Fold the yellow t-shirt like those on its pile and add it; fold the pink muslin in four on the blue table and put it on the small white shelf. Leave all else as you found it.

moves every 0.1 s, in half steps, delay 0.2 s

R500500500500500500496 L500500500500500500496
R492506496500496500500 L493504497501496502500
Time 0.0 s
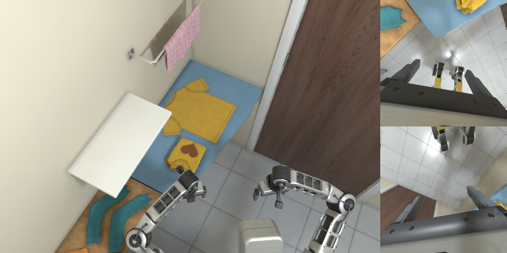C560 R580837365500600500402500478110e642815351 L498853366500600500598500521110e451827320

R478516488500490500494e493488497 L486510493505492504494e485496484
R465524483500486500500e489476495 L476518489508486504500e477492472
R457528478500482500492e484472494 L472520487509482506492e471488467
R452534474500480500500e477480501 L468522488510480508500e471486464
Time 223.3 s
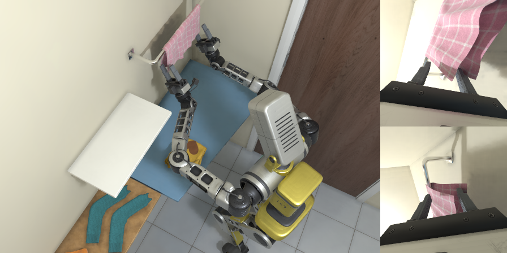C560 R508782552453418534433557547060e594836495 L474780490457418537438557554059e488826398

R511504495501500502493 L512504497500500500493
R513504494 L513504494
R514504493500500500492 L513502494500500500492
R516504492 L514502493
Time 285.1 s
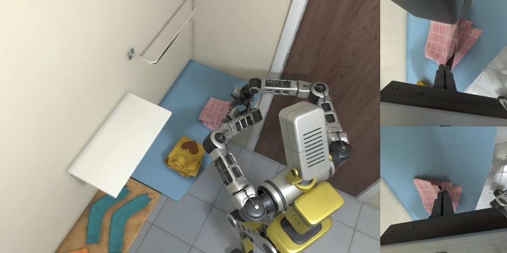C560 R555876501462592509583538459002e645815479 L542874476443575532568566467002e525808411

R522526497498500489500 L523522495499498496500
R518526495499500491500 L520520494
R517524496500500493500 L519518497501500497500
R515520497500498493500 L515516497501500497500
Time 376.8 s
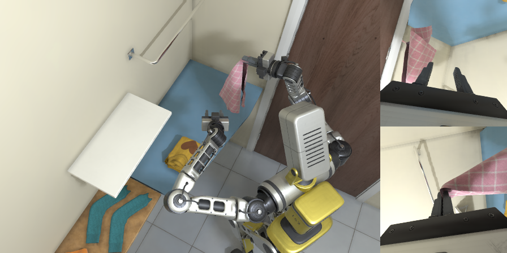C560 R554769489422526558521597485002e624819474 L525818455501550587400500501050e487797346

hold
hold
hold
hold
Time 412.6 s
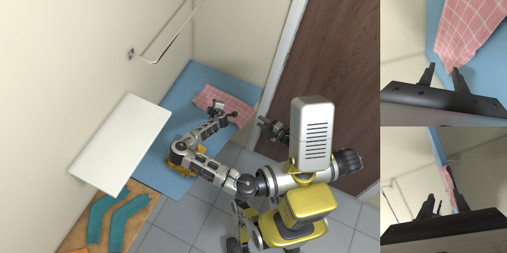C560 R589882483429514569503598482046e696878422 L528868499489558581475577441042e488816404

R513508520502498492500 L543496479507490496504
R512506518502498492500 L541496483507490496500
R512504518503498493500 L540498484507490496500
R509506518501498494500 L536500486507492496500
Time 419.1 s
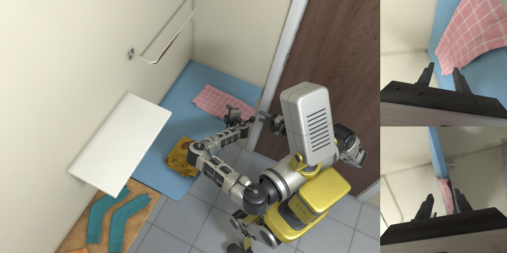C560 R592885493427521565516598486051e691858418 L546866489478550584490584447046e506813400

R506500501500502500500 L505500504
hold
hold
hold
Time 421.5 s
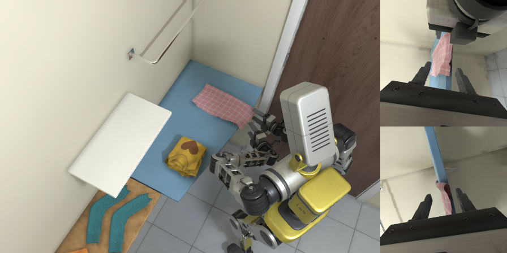C560 R584889498432517571512599488059e676866414 L577883472466525591507597476060e532842401

R494500506 L507516496503498501500
hold
hold
hold
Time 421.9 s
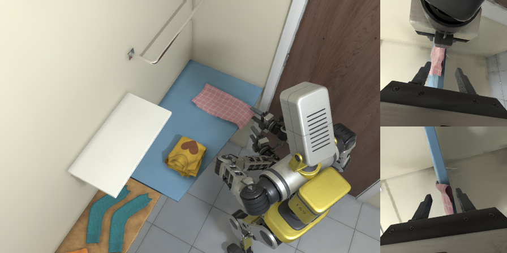C560 R582889501432517571512599488059e674866417 L580888470464521591507598481060e538845401

R500500500500502500482
R500498500500502500464
hold
R497490502501500502486
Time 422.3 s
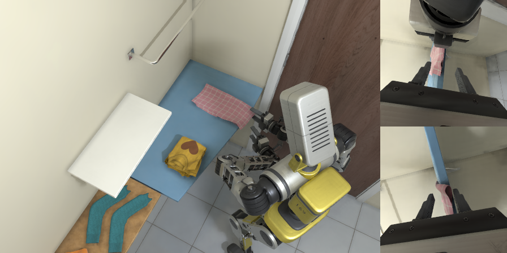C560 R582890500433518572512598487032e674866417 L580888470464521591507598481060e538845401

hold
R495490503501500502495
hold
hold
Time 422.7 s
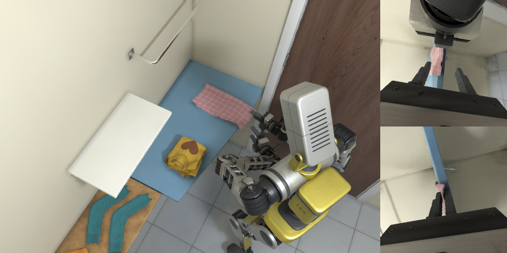C560 R582889500433518572512598487004e675866417 L580888470464521591507598480060e538845401

hold
L500500500
hold
hold
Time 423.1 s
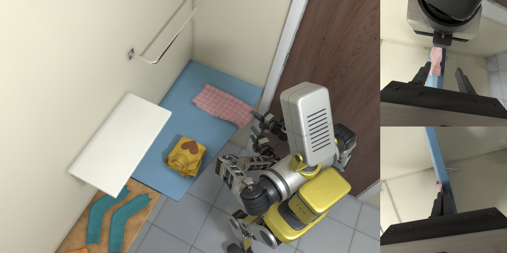C560 R582889500433518572512598487003e675866417 L580888470464521591507598481060e538845401

R496498505500500500500
hold
hold
hold
hold
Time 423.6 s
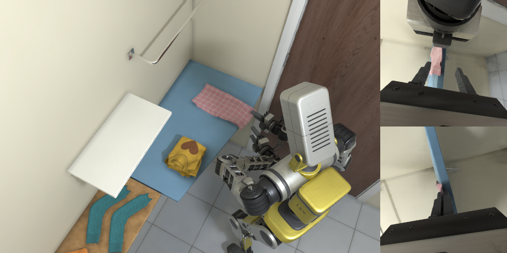C560 R582889500432518571513598487003e676866418 L580888470464521591507598481060e538845401

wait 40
R496496505
R501496502
R506494498
R510498493
R515500490
R515500490
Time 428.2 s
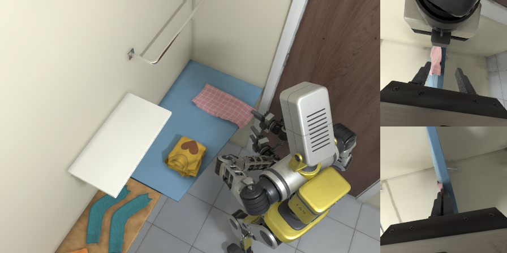C560 R583888500432518572512598487003e676865418 L580888470464521591507598480060e538845401

R512500492
R508502497
hold
hold
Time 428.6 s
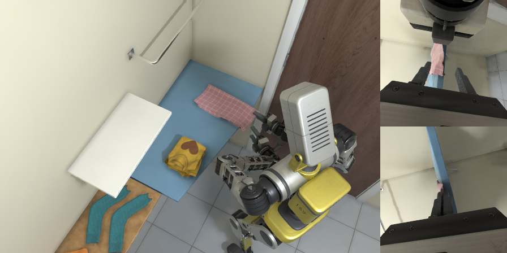C560 R586888498432518572512598487003e678865415 L580888470464521591507598480060e538845401

hold
hold
hold
L496504501503500501500
L489506502506500501500
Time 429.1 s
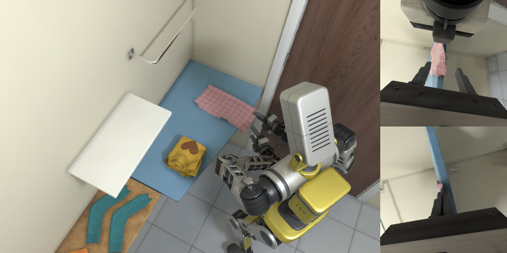C560 R586888498433518572512598487003e678865414 L580888470464521591507598480060e538845401

L484508505507500503500
L482510509507498503500
L479510511507498503500
L477506513506498501500
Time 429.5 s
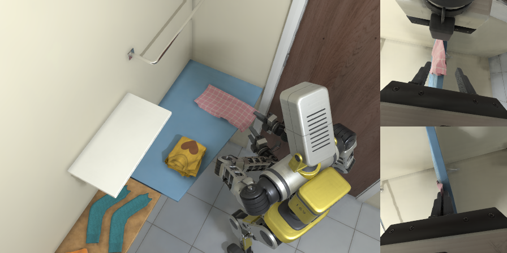C560 R586888498433518572512598487003e678865414 L577890471463517592506599484060e538846400

L476504518504498502500
L480500525503498501500
L485500529
L488500529500498500500
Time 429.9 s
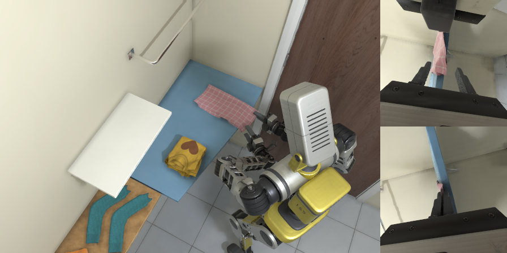C560 R586888498433518572512598487003e678865414 L572891474462513591505599488060e537846399

L490500528
L492500524500500500484
L496496512
L499492503500500500477
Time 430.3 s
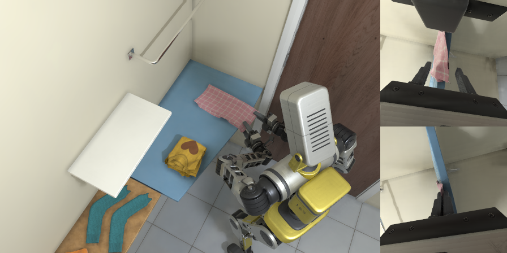C560 R586888498433518572512598487003e678865414 L570891480461513591505599488060e538845401

L500490500e497492507
L502490499500500500490e498490508
L503490498500500500484
L502490499500500500482
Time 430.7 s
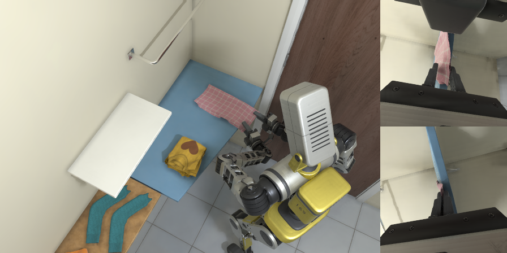C560 R586888498433518572512598487003e678865414 L570889481461512591505599489018e538844401

L502492499
L502494499
hold
L500500500
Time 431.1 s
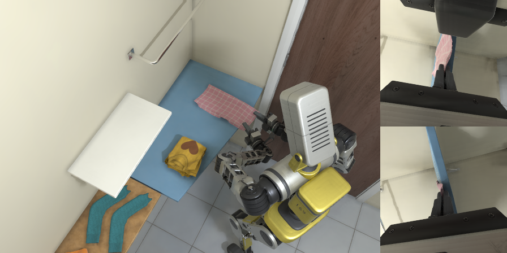C560 R586888498433518572512598487003e678865414 L570888481461513591505599489002e537843402

hold
hold
R502490499499500498500 L502494499498500497500
R502482496496500493500 L503486498496500493500
R503476498493500490500 L505478497493500490500
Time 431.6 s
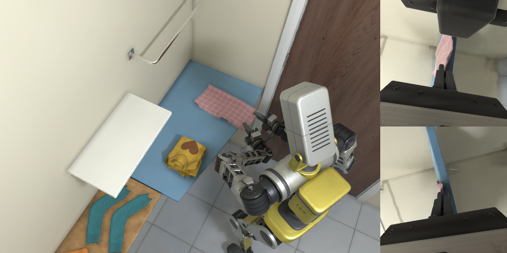C560 R586888498433518572512598487003e678865414 L570887481461513591505599488002e537843402

R505476497491500489500 L505476497493500490500
R507474496490500488500 L505472497491500489500
R506472494490500488500 L504470495490500488500
R504468495488498486500 L504468495488500486500
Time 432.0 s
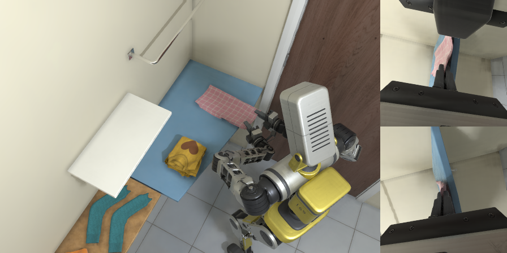C560 R587884497434525571518597483003e686859426 L571883480462519590511598484002e534841403

R503466498487498484500 L505468497489500483500
R503462498489500483500 L502464499489500483500
R502462499488500482500 L502462499487500484500
R502460499486500483500 L500460500486500483500e480474506
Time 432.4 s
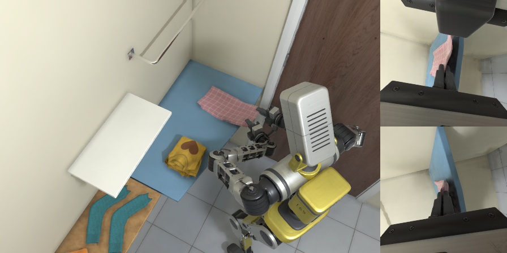C560 R588876496437539567529592474003e692850440 L572876479465532588523594475002e529838403

R500458500486500483500 L500458500486498483500
R497456499485500481500 L500458500485498481500
R498456501485498481500 L500460500485500481500
R498458501486498483500 L498460501488500482500
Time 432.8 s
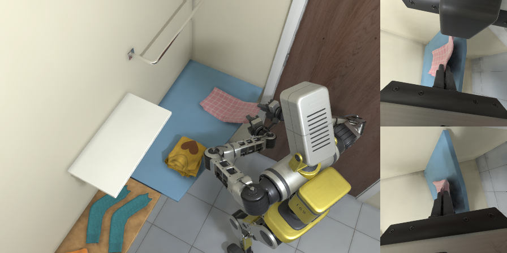C560 R588868496443551564539586466003e691843451 L573868479469543585533589467002e525833404

R498458501486500483500 L498460501488498482500
R497458499486500483500 L498462501487498484500
R496462501487498484500 L498462501487500484500
R497466502488498486500 L498464501488500486500
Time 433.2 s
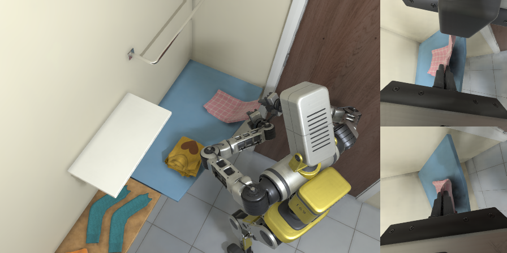C560 R588858496451566557552574457003e686838460 L572858479476557579546578458002e521829404

R497466502488500486500 L497468502488500486500
R497468502491500487500 L497472502491498487500e491482504
R495472503492500488500 L497474502492498488500
R495476503492500491500 L497476502493500490500
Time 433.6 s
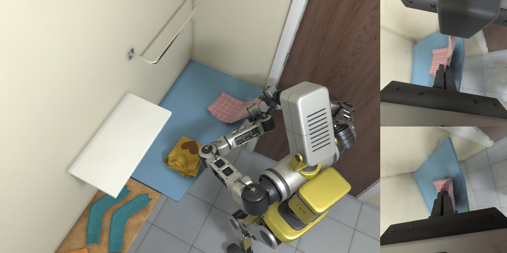C560 R587850497458576550560564452003e678836467 L572851480482565574554569452002e519826404

R497480502493500493500 L497480502495500492500
R498488501497500495500 L498488501497500495500
hold
hold
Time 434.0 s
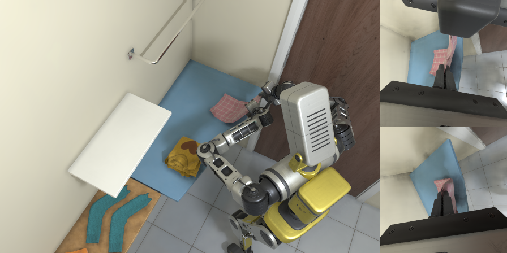C560 R586846497463581546563558449003e671834471 L571847480486569571558563449002e518823405

hold
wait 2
R505490497499500498500 L505492497499500498500
R508482495 L507482493498500497500
R510476493498500497500 L509476492496500498500
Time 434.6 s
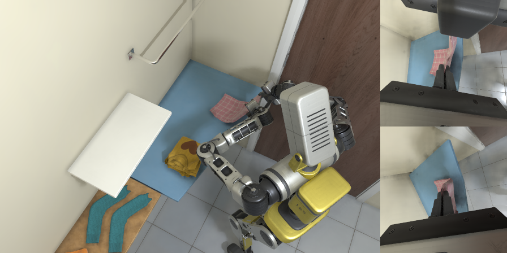C560 R586845497464581546564558449003e670834472 L571846480486570570559563449002e518823405

R511478491497500495500 L510478493496500498500
R509480492497500495500 L511480495497500495500
R510482493497500495500 L510482493497500495500
R507484496495500496500e497484509 L508486495497500495500
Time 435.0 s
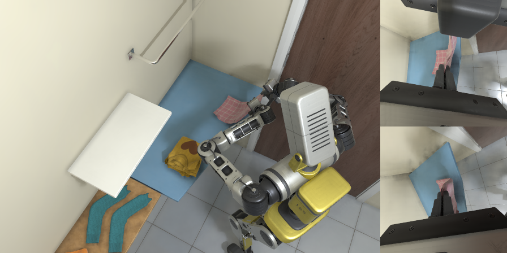C560 R588841496466583545565555448003e670832473 L573842479488571569560561448002e519821406

R505490497494500494500e498480511 L505490497496500493500
R502500499496500493500e498482511 L502500499496500493500
R498508501496500493500e496486508 L498510501496500493500
R494520506496500493500 L493520504494500494500
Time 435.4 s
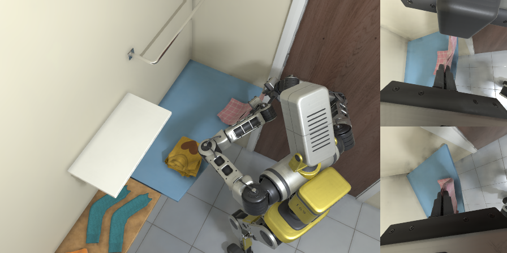C560 R590838494469586542568550446003e669828475 L575838477491574567563556446002e520820407

R490528507495500492500 L490528507493500493500
R488534508495500492500 L488534508495500492500
R487530509496500493500 L487534509495500492500
R485528510494500494500 L485528510496500493500
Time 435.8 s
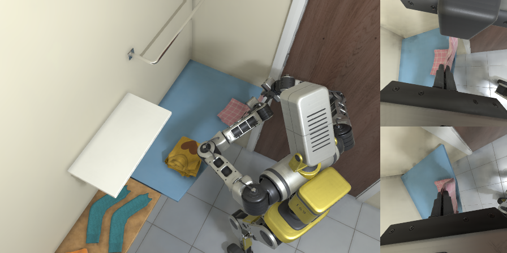C560 R588842496474589539570545444003e667827476 L574843478495577563565550444002e519822406

R485524510494500494500 L485524510496500493500
R483522511496500493500 L483522511497500495500
R483520511497500495500 L483520511497500495500
R483518511498500497500 L483518511497500495500
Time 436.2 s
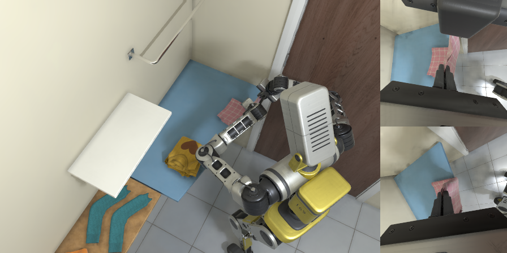C560 R586847497478591535572540443003e663829476 L571849480499579561568546442002e517825403

R483516511498500497500 L483516511497500495500
R483512511498500497500 L485514510498500497500
R487510509498500497500 L487512509498500497500
R493506504
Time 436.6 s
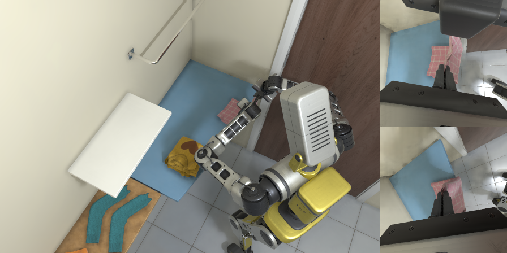C560 R582852500481592533573536442003e658830477 L567853483502581559569542441002e516827402

hold
hold
R500500500
hold
hold
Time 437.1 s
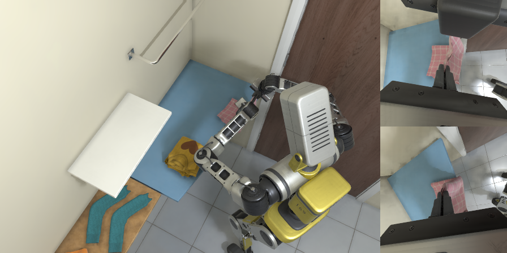C560 R580853501482593532574534442003e656830477 L565854484503581558570540441002e516827401

hold
R492504505499500498500 L491504504499500498500
R484508508498500497500 L482508509498500497500
R477512513498500497500 L477514513497500495500
R475514514497500495500 L477516513497500495500
R475518514497500495500 L475518514497500495500
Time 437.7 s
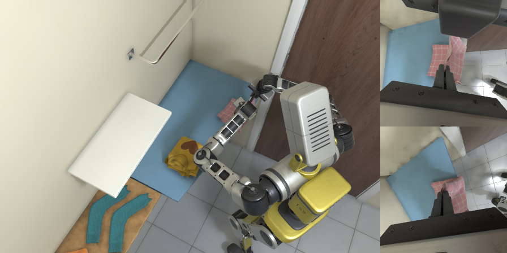C560 R578854502484593532574533441003e654830477 L563855485504582558570539440002e515827400

R474520515497500495500 L472520516497500495500
R472522516496502493500 L472524516494502494500
R472524516494502494500 L472526516494502494500
R472528516494500494500 L472530516496500493500
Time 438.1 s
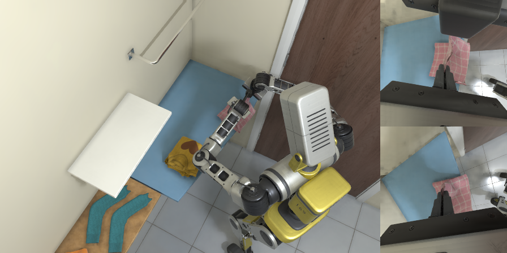C560 R573857505487595529575529441003e647830477 L558859488506583556571535439002e514828399

R475532516496500493500 L472532516496500493500
R477534515496502493500 L475534516495500492500
R478536514496502493500 L478536514495502492500
R482536512497500495500 L483536511496502493500
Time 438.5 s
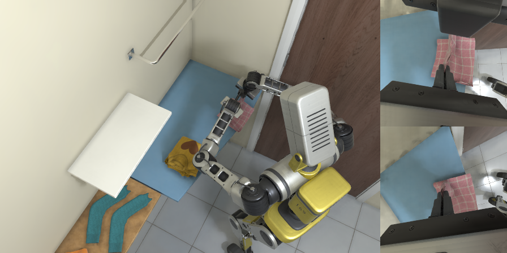C560 R567865509493597525576522439003e639830477 L552866492511585552573528437002e514829399

R485534510497500495500 L485536510497500495500
R487532509498500497500 L489534509
R491532508498500497500 L490532507498500497500
R493530504 L493528504
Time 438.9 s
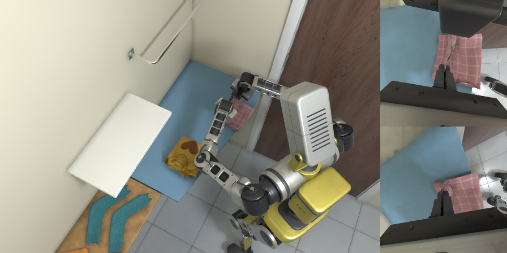C560 R563872511497598522576516437003e633830476 L548874494516586549573523436002e516831399

R495526503499500498500 L495526503499500498500
R495524503 L497524502
R497520502 L497520502497500499500
R498512501
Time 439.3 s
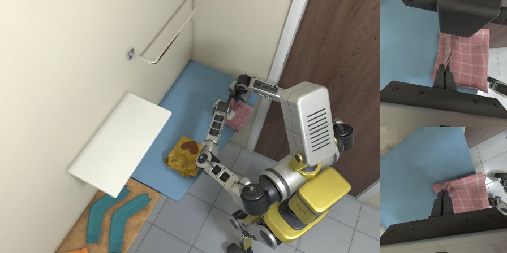C560 R562878513498598521577515437003e629831474 L547880495517586548574521436002e518833399

L500502500
L500500500
hold
hold
R503500498497508495500 L499500503498508497500
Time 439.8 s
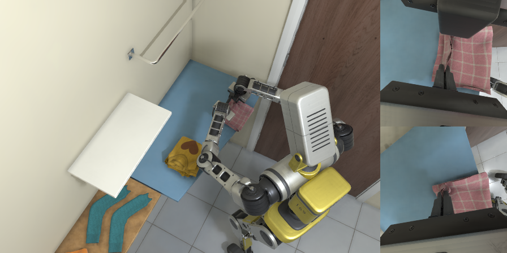C560 R561880513498598521577515438003e629831474 L546882496517586547574521436002e519833400

R507502496494514494512 L498502504496514493514
R498502501495510496500 L493500507497510495512
R494502509499504498526 L491500508499504498518
R487500513 L489500512
